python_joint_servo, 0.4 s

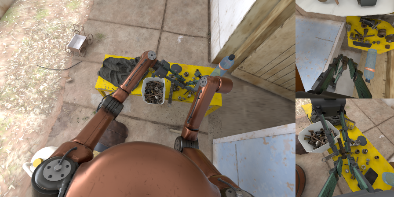R joints 42 -6 16 111 13 -111 113, 687 -186 613, 37 37 -85, 91 -35 24, 20. L joints 64 9 -17 61 85 -83 -69, 703 -141 618, -23 -87 -43, 97 -22 -6, 31. Torso joints 157. Camera 250 8 1421, 36 5 -93, 15 -99 0
right.servo_j([0.737, -0.105, 0.275, 1.933, 0.218, -1.935, 1.965])
right.gripper.move(0.020)
left.servo_j([1.109, 0.151, -0.289, 1.068, 1.478, -1.445, -1.207])
left.gripper.move(0.031)
torso.move(0.157)

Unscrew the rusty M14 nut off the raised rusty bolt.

right.servo_j([0.737, -0.105, 0.276, 1.934, 0.219, -1.936, 1.965])
right.gripper.move(0.000)
left.servo_j([1.111, 0.165, -0.314, 1.077, 1.496, -1.427, -2.356])
